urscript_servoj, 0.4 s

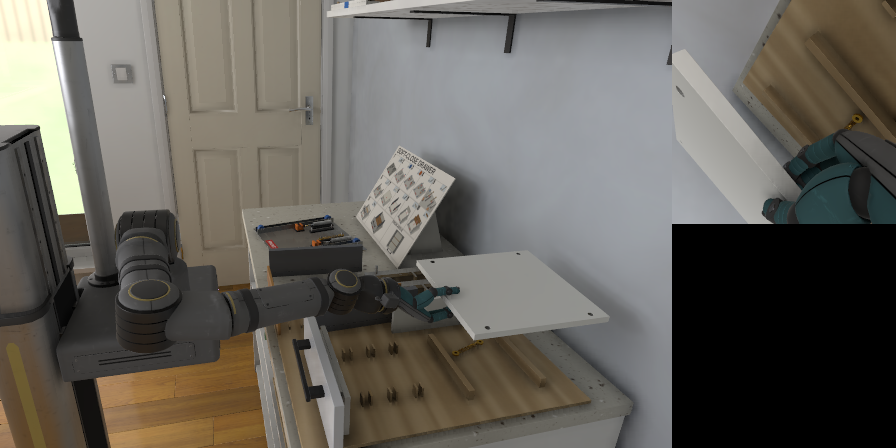R joints 91 92 83 109 17 -19 71, 606 -209 190, 91 0 42, 42 0 -91, 9, tips 14 39 103, 17 60 104, 3 61 104. Torso joints 495. Base. Camera 201 -898 627, 23 90 -37, 97 -24 2
servoj([1.5954, 1.6119, 1.4517, 1.9070, 0.3049, -0.3341, 1.2362])
rq_move(226)
set_thumb([0.014, 0.039, 0.103])
set_index([0.017, 0.060, 0.104])
set_middle([0.003, 0.061, 0.104])
set_torso([0.495])
set_base([0.000, 0.000, 0.0000])

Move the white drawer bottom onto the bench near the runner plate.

servoj([1.5980, 1.6355, 1.4597, 1.9085, 0.2829, -0.3349, 1.2335])
rq_move(255)
set_thumb([0.016, 0.061, 0.089])
set_index([0.017, 0.047, 0.101])
set_middle([0.003, 0.053, 0.102])
set_base([-0.007, 0.018, -0.0001])
